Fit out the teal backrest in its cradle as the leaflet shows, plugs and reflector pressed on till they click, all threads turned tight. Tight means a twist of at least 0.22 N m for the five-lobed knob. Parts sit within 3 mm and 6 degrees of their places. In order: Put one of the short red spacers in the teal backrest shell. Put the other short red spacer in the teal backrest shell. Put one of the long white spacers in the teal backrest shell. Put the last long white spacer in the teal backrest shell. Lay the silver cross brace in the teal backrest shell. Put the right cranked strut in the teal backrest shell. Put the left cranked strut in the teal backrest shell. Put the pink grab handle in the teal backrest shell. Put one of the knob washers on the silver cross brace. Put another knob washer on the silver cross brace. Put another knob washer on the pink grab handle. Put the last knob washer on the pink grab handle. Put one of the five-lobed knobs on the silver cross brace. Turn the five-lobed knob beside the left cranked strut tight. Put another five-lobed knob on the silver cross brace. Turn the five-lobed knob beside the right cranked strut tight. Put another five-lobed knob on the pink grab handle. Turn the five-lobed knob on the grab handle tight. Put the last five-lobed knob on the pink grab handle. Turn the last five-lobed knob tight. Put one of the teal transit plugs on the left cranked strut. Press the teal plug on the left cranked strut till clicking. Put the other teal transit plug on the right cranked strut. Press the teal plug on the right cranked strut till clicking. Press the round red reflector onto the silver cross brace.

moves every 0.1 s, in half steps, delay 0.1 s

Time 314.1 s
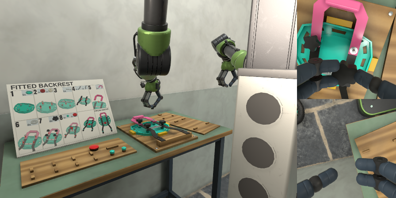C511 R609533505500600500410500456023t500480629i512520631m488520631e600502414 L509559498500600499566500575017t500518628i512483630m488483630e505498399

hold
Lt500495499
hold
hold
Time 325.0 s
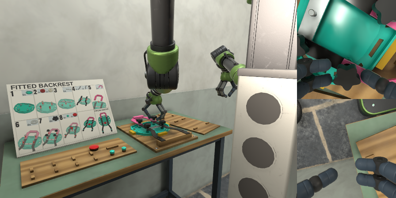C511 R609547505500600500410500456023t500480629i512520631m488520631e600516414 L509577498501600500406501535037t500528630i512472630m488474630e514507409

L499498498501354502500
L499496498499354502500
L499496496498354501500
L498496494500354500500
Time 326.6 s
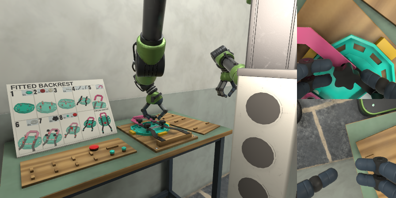C511 R609547505500600500410500456023t500480629i512520631m488520631e600516414 L509577498499600500599501490037t500528630i512473630m488474630e502504414

L501500498502354499500
L501500498502354499500
L501500498504356499500t500495500i500505500m500505500
L500498500504362501500
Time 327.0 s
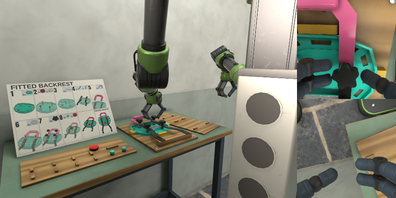C511 R609547505500600500410500456023t500480629i512520631m488520631e600516414 L509577498499600498573502568037t500527630i512473630m488474630e505511400

L500498500504378501500t500495500i500505500m500505500
L501496502504416501500t500500499i500505500m500505500
Lt500499499i500501500m500501500
Lt500495498i500502499m500503499
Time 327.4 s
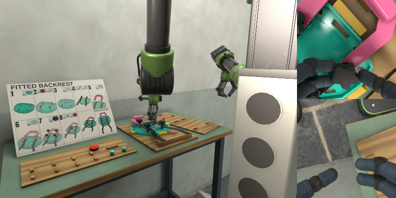C511 R609547505500600500410500456023t500480629i512520631m488520631e600516414 L509577499500600500516500599028t500524629i512479631m488479631e507513395

Lt500491496i500504498m500505497
hold
Lt500493497i500505498m500506497
hold
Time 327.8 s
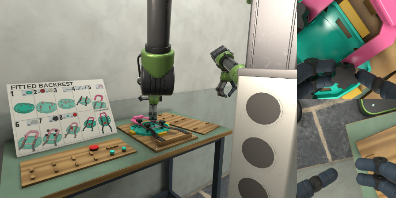C511 R609547505500600500410500456023t500480629i512520631m488520631e600516414 L509577499499600500515500599025t500521629i512479630m488479630e507513395

Li500506498
L501496498
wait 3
L501496496499540498500
L501496496498580499500
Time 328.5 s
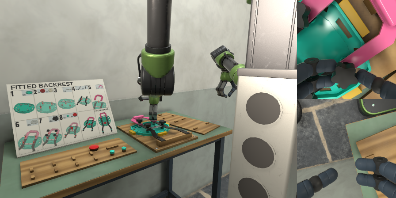C511 R609547505500600500410500456023t500480629i512520631m488520631e600516414 L509577499500600500519500598025t500522629i512479630m488479630e507513395

L501496496498616499500
L499496496500634500500t500493497i500506497m500507497
L501496496501642498500t500492496i500507497
L501496498501648498500t500494498i500505498m500506498
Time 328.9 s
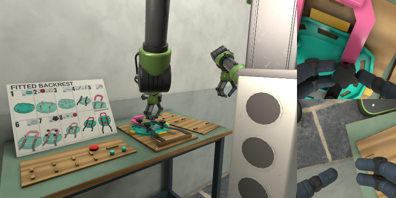C511 R609547505500600500410500456023t500480629i512520631m488520631e600516414 L509577498499600499585501553025t500521629i512479630m488479630e504510402

L501496498501648498500t500493497i500506497
L499496498499648498500t500494498i500505498
L499496498499648498500t500493497i500506497m500506497
L499496498498648499500t500492497i500507497m500507497
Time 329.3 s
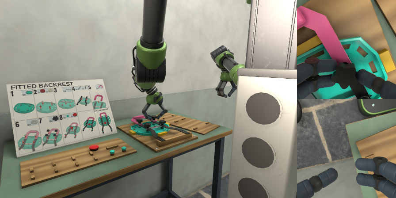C511 R609547505500600500410500456023t500480629i512520631m488520631e600516414 L509577498499600500598501481025t500522629i512479630m488479630e502503417

L499496498498648499500t500491495i500507496m500508496
L499496498498648501500t500491496
L499496498498648501500
L499494498498648501500i500507497
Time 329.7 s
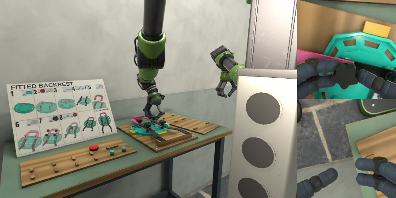C511 R609547505500600500410500456023t500480629i512520631m488520631e600516414 L509577498500600500541500409024t500521629i512480630m488480630e504491432

L499494498498650501500
L499496498501650502500
L501496498501650502500
L501496498501650502500
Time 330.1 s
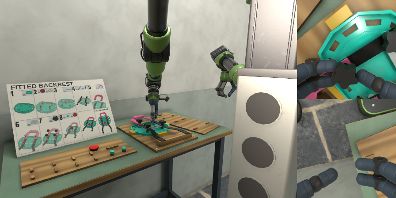C511 R609547505500600500410500456023t500480629i512520631m488520631e600516414 L509577498501600500468501405024t500521629i512480630m488480630e511489434

L500496500501650502500
L500496500501650504500
L502496499503650503500
L502496499503650503500
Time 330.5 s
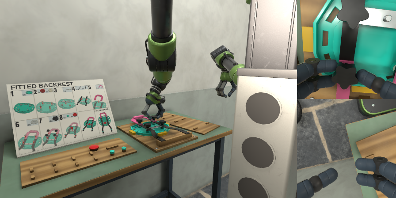C511 R609547505500600500410500456023t500480629i512520631m488520631e600516414 L509577498502600499407501462024t500522629i512480630m488480630e514499422

L502496499502650501500
L501496498502650501500
L501496498504650501500
L501498498504650501500
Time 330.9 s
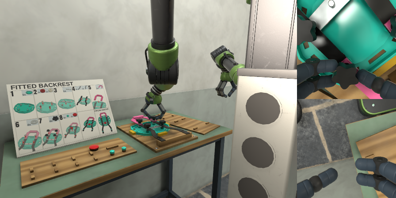C511 R609547505500600500410500456023t500480629i512520631m488520631e600516414 L509577499501600498411502546024t500522629i512480630m488480630e513508407

L501498498504646501500
L501498498504640501500
L501496498506618498500t500494497i500504498m500504498
L499496498506574498500t500499500i500501500m500501500
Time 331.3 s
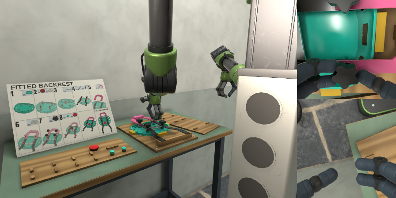C511 R609547505500600500410500456023t500480629i512520631m488520631e600516414 L509577499500600498471502596024t500522629i512480630m488480630e510513397

L499496498504532499500t500501500i500499500m500499500
L499498498504502501500t500502500i500497500m500497500
L499498498502478499500t500503500i500496500m500496500
L499498498502440499500t500503500i500496500m500496500
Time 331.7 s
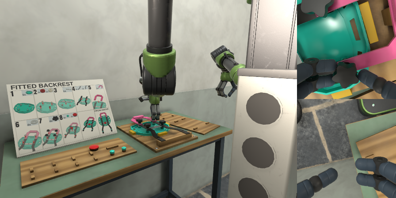C511 R609547505500600500410500456023t500480629i512520631m488520631e600516414 L509577498500600499479501598031t500525630i512477630m488477630e509513395

L499498498500404500500t500503500
L499498498501376502500t500501500i500498500m500498500
L498498499501362502500
L498496501503356503500i500499500m500499500
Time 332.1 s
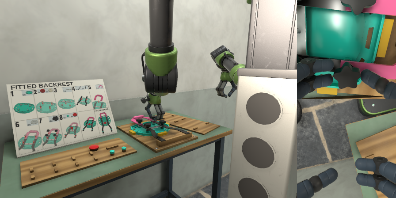C511 R609547505500600500410500456023t500480629i512520631m488520631e600516414 L509577498501600499428501569035t500527630i512475631m488474630e512511401

L500496500503354503500i500499500
L500496500501354502500
L499496498501354502500
L499496498500354500500
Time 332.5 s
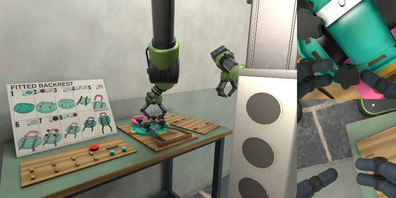C511 R609547505500600500410500456023t500480629i512520631m488520631e600516414 L509577498501600500402501481036t500527630i512474631m488474630e515503416

L499498496498354501500
L499496496498354501500
L496496495498354501500
L498496494498354501500
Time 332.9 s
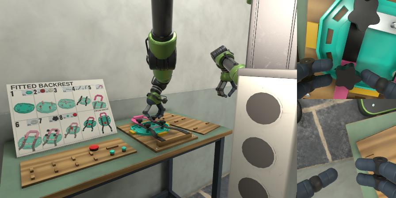C511 R609547505500600500410500456023t500480629i512520631m488520631e600516414 L509577498500600500440501420036t500527630i512474631m488474630e513492431

L498496494500354500500t500501500
L499496496500354500500
L499498496500354500500
L499498496500354500500
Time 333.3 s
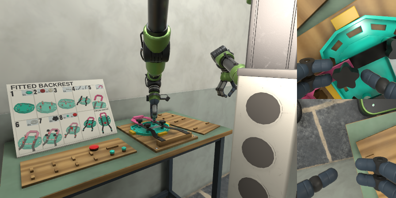C511 R609547505500600500410500456023t500480629i512520631m488520631e600516414 L509577498499600501531501405037t500528630i512474631m488474630e507488435

L499498496500352500500
L501498496499352498500
L501498496501354498500
L501498496501354498500
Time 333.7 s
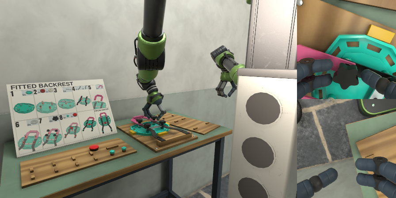C511 R609547505500600500410500456023t500480629i512520631m488520631e600516414 L509577498499600500587501452037t500528630i512474631m488474630e502498424

L501498496502354499500
L501498498502354499500
L501500498502354499500
L501500498502354499500
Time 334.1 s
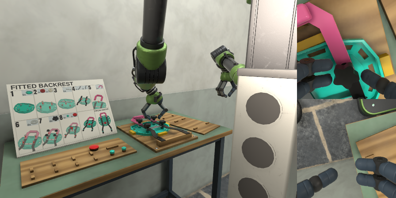C511 R609547505500600500410500456023t500480629i512520631m488520631e600516414 L509577498499600499590501544037t500528630i512474631m488474630e503508408

L501500498502354499500t500496500i500504500m500504500
L502498499502360501500t500495500i500505500m500505500
L500498500502368501500t500495500i500505500m500505500
L501496502504400501500t500495500i500505500m500505500
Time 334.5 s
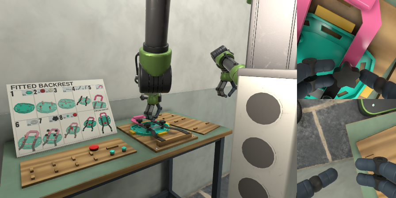C511 R609547505500600500410500456023t500480629i512520631m488520631e600516414 L509577498500600499539502592029t500524630i512478631m488478630e506513397

L501498502504442499500t500500499i500499500m500505500
Lt500497498i500502499m500502499
Lt500493496i500506497m500504497
Lt500489494i500509496m500507496
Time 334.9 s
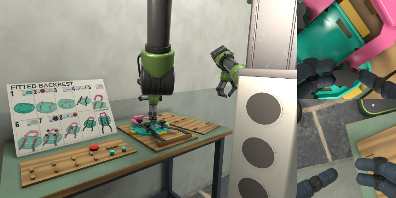C511 R609547505500600500410500456023t500480629i512520631m488520631e600516414 L509577499500600500515500599027t500523629i512478631m488479630e507513395

Lt500492496i500507497m500506497
Lt500494497i500506498m500505498
L501496498t500494497m500506498
L501496498500528500500t500492497i500508498m500507498
L501498498498570501500t500494498i500506498m500505498
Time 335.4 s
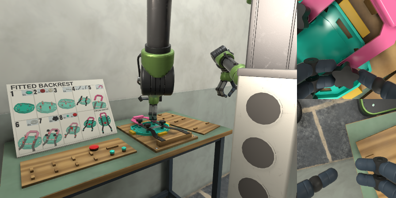C511 R609547505500600500410500456023t500480629i512520631m488520631e600516414 L509577499500600500515500599026t500522628i512478630m488479630e507513395

L501498498498608501500
L501498498500632500500
L501498498501642498500
L501498498501648498500
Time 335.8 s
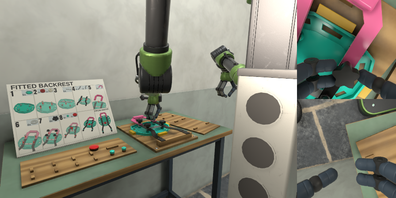C511 R609547505500600500410500456023t500480629i512520631m488520631e600516414 L509577498499600499568502573026t500522629i512479630m488480630e504511402

L501498498501648498500t500493497m500505498
L501498498499648498500
L501496498499648498500t500492497i500507497m500506498
L501496496498648499500t500491496i500508496m500507497
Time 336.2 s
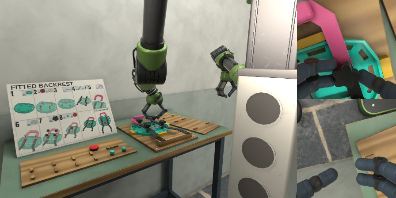C511 R609547505500600500410500456023t500480629i512520631m488520631e600516414 L509577498499600500600501496026t500522629i512478630m488480630e502503417

L501496496498648499500
L499496496498648499500
L499496496498648501500
L499496496498648501500
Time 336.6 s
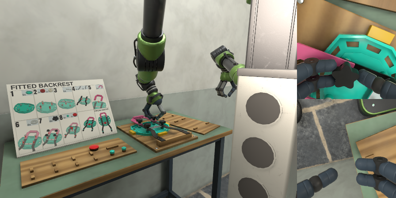C511 R609547505500600500410500456023t500480629i512520631m488520631e600516414 L509577498500600501563500422025t500522629i512479630m488480630e504492431

L499496498499648502500
L499496498499650502500
L499496498501650502500
L499496498501650502500
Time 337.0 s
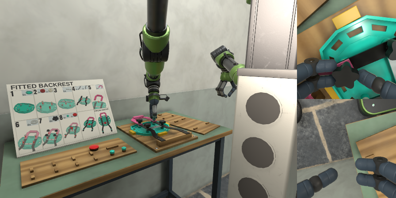C511 R609547505500600500410500456023t500480629i512520631m488520631e600516414 L509577498501600500482500402025t500522629i512479630m488480630e510488435

L500496500501650502500
L500498500501650504500
L498498501503650503500
L499496502503650503500t500491496i500504499m500506498
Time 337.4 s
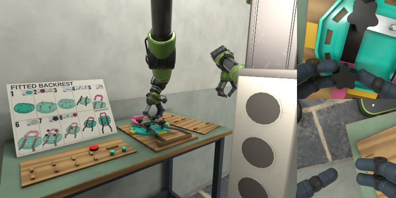C511 R609547505500600500410500456023t500480629i512520631m488520631e600516414 L509577498502600499414501449019t500519628i512484628m488483629e514499423

L499496502502650501500t500492497i500505499
L501496502502650501500
L501498502504650501500i500505499m500505498
L502498501504650501500t500492497
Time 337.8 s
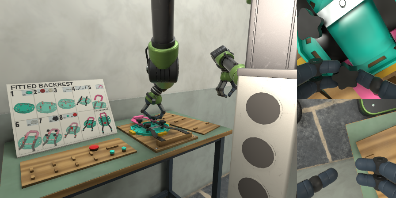C511 R609547505500600500410500456023t500480629i512520631m488520631e600516414 L509577498501600498409502542017t500519628i512484628m488484629e513508407

L502498501504646501500
L502498501504640501500
L502498501506624500500t500494498i500504499m500504499
L502498501506584500500t500498500i500501500m500501500
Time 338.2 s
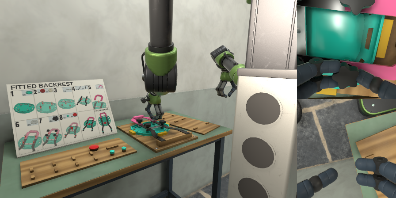C511 R609547505500600500410500456023t500480629i512520631m488520631e600516414 L509577498500600497460503592017t500519628i512485629m488484629e510512397

L502498499506540498500t500501500i500499500m500499500
L502498499504508499500t500502500i500498500m500498500
L502498499502484499500t500504499i500497499m500497499
L502498499502448499500t500505500i500495500m500494500
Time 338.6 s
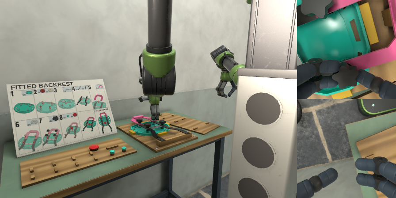C511 R609547505500600500410500456023t500480629i512520631m488520631e600516414 L509577499500600499483501598022t500521629i512483629m488482629e509513396

L499498498501412502500t500507500i500491501m500492500
L501498498502380501500t500504501i500490502m500493501
L500498500503364503500i500491502
L498496501503356503500i500497501m500498501
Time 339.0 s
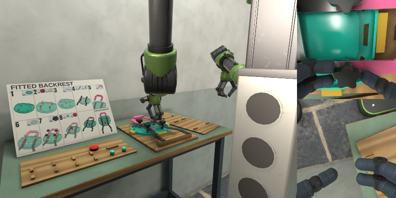C511 R609547505500600500410500456023t500480629i512520631m488520631e600516414 L509577498501600499431501572036t500527629i512473630m488474630e512511401

L496496501501354504500i500501500
L498496501501352502500i500502500
L498496499501354502500
L499496496501354502500
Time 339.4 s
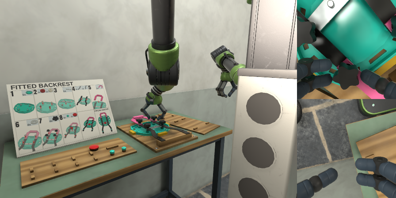C511 R609547505500600500410500456023t500480629i512520631m488520631e600516414 L509577499501600500400501506037t500527629i512473630m488474630e515504415

L499496496499354502500
L499496496498354501500
L499496496498354501500
L498496494500354500500
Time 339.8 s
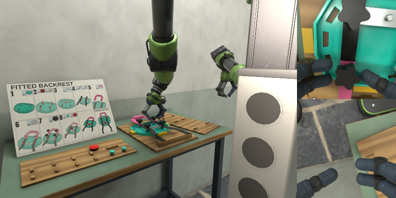C511 R609547505500600500410500456023t500480629i512520631m488520631e600516414 L509577498500600500429500429036t500527629i512473630m488474630e513492431

L498496494500354500500
L498498494500354500500
L499498496500354500500
L499498496500352500500
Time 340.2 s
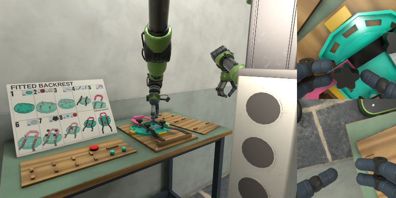C511 R609547505500600500410500456023t500480629i512520631m488520631e600516414 L509577498500600501506501400036t500527629i512473630m488474630e507488435

L499498496500352500500
L501498496499354498500
L501498496501354498500
L501498496501354498500
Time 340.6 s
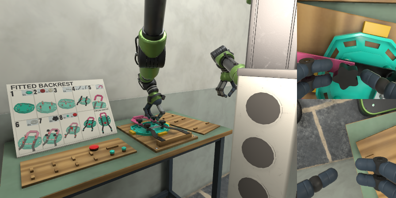C511 R609547505500600500410500456023t500480629i512520631m488520631e600516414 L509577498499600500579501439036t500527629i512473630m488474630e502497425

L501498498502354499500
L501498498502354499500
L501500498502354499500
L501500498502354499500
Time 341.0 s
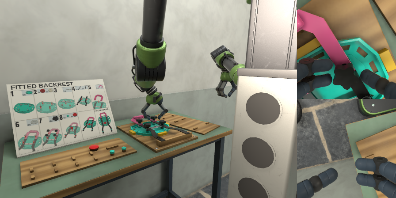C511 R609547505500600500410500456023t500480629i512520631m488520631e600516414 L509577499499600499598501519036t500527629i512473630m488474630e503507409

L501500498502354499500t500498500i500502500m500502500
L499498498502358501500t500495500i500505500m500505500
L500498500502364501500
L501496502504392501500t500498500i500505500m500505500
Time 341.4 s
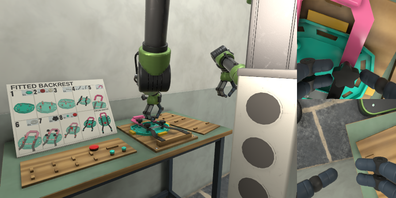C511 R609547505500600500410500456023t500480629i512520631m488520631e600516414 L509577498499600498542502591030t500524630i512477630m488477630e506512397

L501498502504434501500t500501500i500505500m500505500
Lt500498499i500501499m500501499
L502498499t500493497i500504498m500504498
L502498499t500489495i500506497m500506497
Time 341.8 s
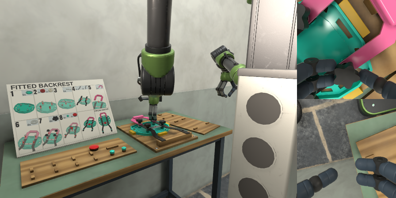C511 R609547505500600500410500456023t500480629i512520631m488520631e600516414 L509577499500600500515500599029t500524630i512478631m488479631e507513395

Lt500489494i500507497m500508497
L501498498500506500500t500489495i500508497
L501498496499540498500
L501498496499582498500
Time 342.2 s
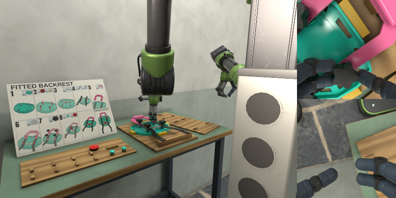C511 R609547505500600500410500456023t500480629i512520631m488520631e600516414 L509577499499600500517500599026t500522629i512478630m488479630e507513396

L501498496499618498500t500492497i500507498m500506498
L501498498499636498500t500493497i500506498
L501498498501644498500t500492496i500507497
L501498498501648498500t500493497
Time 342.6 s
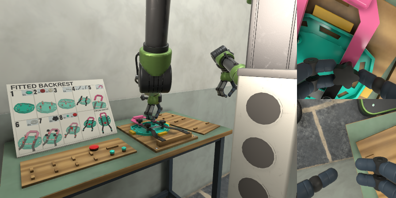C511 R609547505500600500410500456023t500480629i512520631m488520631e600516414 L509577498499600499573502568026t500522629i512478630m488479630e504510403

L501498498501648498500t500492496
L501498498499648498500t500491496i500508497m500507497
L499498498499648498500t500490496m500508497
L499498498498648499500
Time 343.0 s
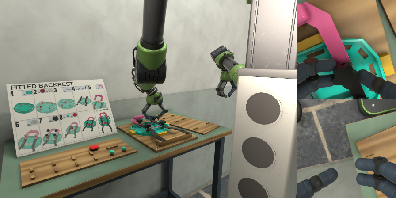C511 R609547505500600500410500456023t500480629i512520631m488520631e600516414 L509577498499600500599501490026t500522629i512478630m488479630e502502418

L499498498498648499500
L499498498498648501500
L499496498498648501500
L501496498498648501500
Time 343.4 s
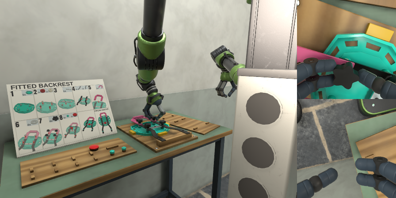C511 R609547505500600500410500456023t500480629i512520631m488520631e600516414 L509577498500600501558500418026t500522629i512478630m488479630e504491432

L501498498498650501500
L501498498499650502500
L502498499501650502500
L502498499501650502500
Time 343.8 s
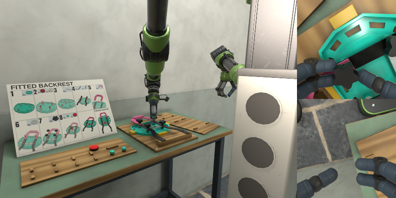C511 R609547505500600500410500456023t500480629i512520631m488520631e600516414 L509577498501600500476500403026t500522629i512478630m488479630e511489434

L502498499501650502500
L502498499501650504500
L502498499503650503500
L502498499503650503500
